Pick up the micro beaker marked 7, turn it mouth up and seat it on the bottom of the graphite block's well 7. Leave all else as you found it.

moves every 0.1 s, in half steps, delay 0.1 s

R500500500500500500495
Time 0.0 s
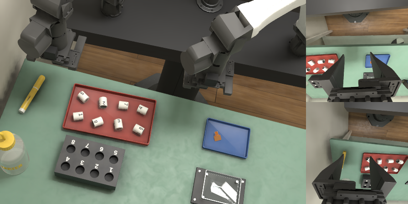C563 R476753410500600500599499485075 L572752398500600499599500483075

R497500495496508505500 L517500496
R494498487487520513495 L545498492
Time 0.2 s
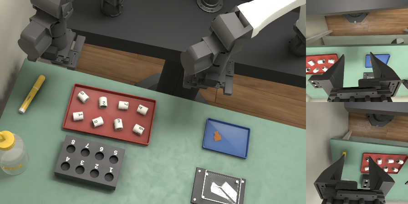C563 R476753410500600500599499485070 L572752398500600499599500483075

R496498479480532520500 L580498487
R500498474472542527496 L614492482
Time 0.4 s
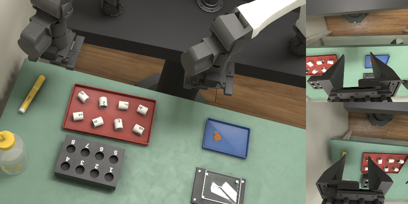C563 R476753409500600499598500483065 L574753398501600500599499484075

R508496469470550531500 L618482477
R518496462467554533495 L602478477
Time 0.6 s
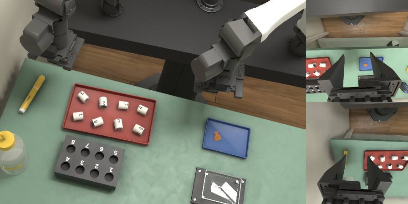C563 R476753408494600494597504475061 L583754397504600501599497485075

R528498458466558532500 L570484483
R536502456466560532495 L538492490
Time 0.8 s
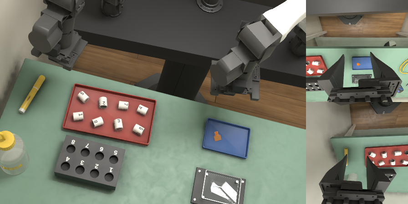C563 R478753406487599489593508465056 L591752395502600501599498487075

R545506455466562532500
R552512452467564533495
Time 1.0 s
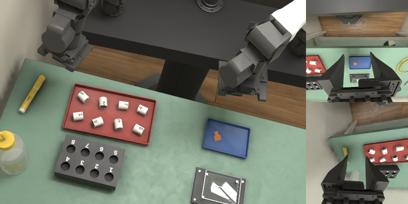C563 R481753404480597484589511455051 L594752395502600500599498486075

R561518451467566533500
R565520453465568534496
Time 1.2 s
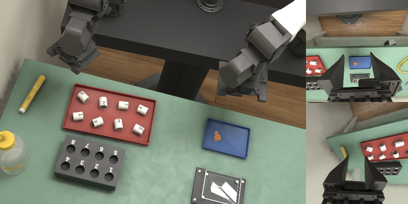C563 R488755400470594481581514444046 L594752394501600500599499484075

R569514451463568535500
R570508450462568536495
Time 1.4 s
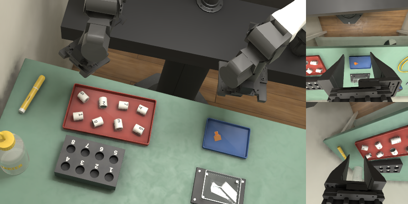C563 R492755398464591479576515436042 L594752394501600500599499484075

R571508447463568538500
R571508447463568538500
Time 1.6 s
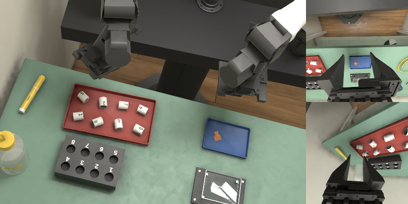C563 R499757395456587477567515428037 L594752394501600500599499484075

R567502445459566540500
R564502447457566540500
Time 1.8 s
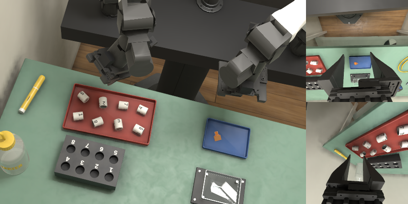C563 R505758392447582478557516420037 L594752394501600500599499484075

R556510457459562540500
R546514464461558539497
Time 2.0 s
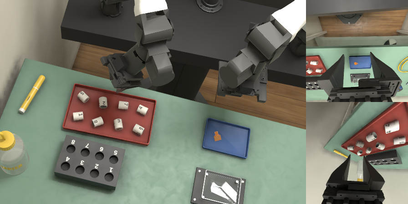C563 R512759387439576479546513412037 L594752394501600500599499484075

R535518470465548534500
R524518475471538528500
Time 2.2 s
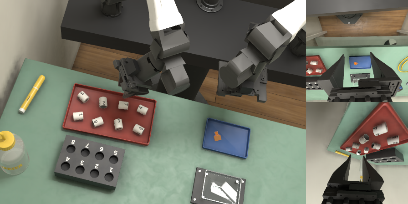C563 R517761385431570482535510407034 L594752394501600500599499484075

R518518476477526520500
R514520474480514510500
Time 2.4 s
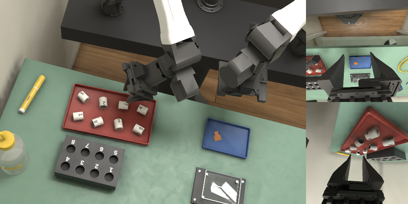C563 R519763383426565484527507404034 L594752394501600500599499484075

R512518474
R509512480491500504500
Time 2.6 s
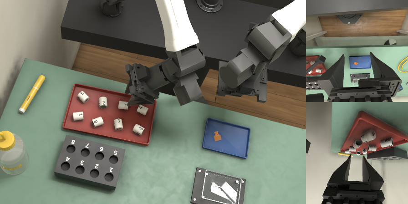C563 R520765382424563485523504403034 L594752394501600500599499484075

hold
hold
